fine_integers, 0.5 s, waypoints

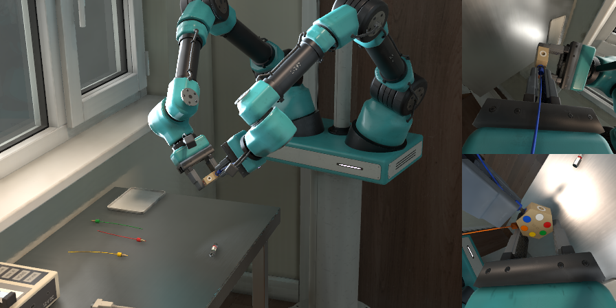R 686 -8 897, -2 64 -77, 86 -38 -33, 45. L 684 43 936, 1 -76 -65, 6 -65 76, 8. Camera 2128 1088 1611, -77 -55 -34, -57 82 -2
68617,-785,89661,-21643,-12535,-4273,4453,68424,4279,93604,22731,703,-157,793

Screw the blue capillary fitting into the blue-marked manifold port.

68622,-791,89671,-21636,-12534,-4280,3460,68654,4830,92924,21961,-6727,3271,10
